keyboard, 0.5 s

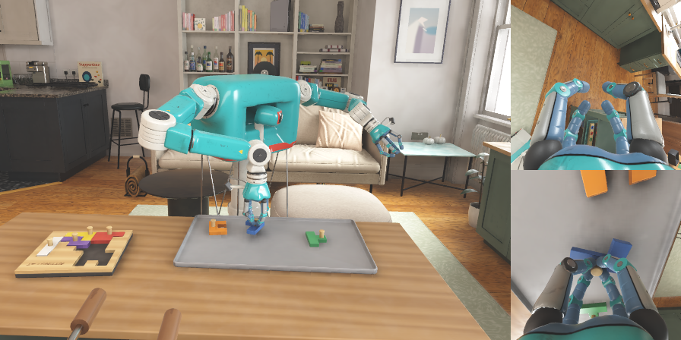R 9 481 1131, 0 100 -1, 79 1 61, 7, tips 0 -9 123, 10 0 123, 0 11 123, -10 0 123. L 572 356 1570, 64 65 -41, 61 -76 -23, 30, tips 0 22 123, 22 0 123, 0 -21 123, -21 0 123. Base. Camera 533, 0 27 96, 100 -2 0

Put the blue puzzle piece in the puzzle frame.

R> a57 r36 s17 e21 x7
